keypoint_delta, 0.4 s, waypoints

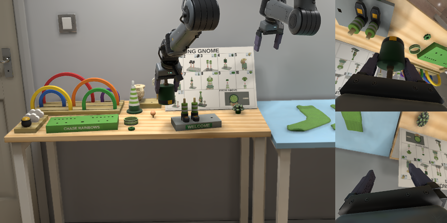R 438 341 2124, -12 95 28, -92 0 -38, 94. L -21 452 1847, -13 87 48, -97 0 -25, 67. Base. Camera 614, -1 29 96, 100 3 0

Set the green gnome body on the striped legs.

R500500500500500501500500501 L537459497533500524523499484 B500500500
